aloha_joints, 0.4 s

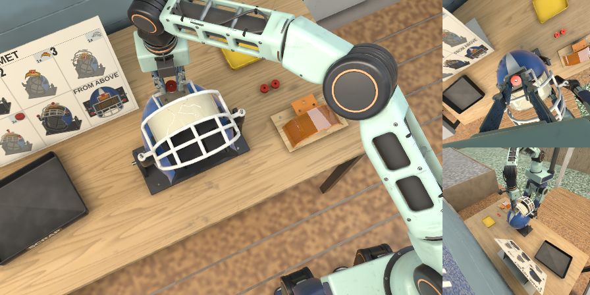R joints -12 60 46 56 -39 77 -125, 582 342 1039, 0 0 -100, -10 -100 0, 25. Torso joints 434. Base. Camera 115 367 1976, 30 -9 -95, -29 -96 0
[-0.208, 1.042, 0.798, 0.981, -0.681, 1.348, -2.181, 0.18, 0.434, 0.000, 0.000, 0.000]

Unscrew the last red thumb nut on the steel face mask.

[-0.209, 1.036, 0.789, 0.986, -0.678, 1.342, -2.134, 0.29, 0.434, 0.000, 0.000, 0.000]
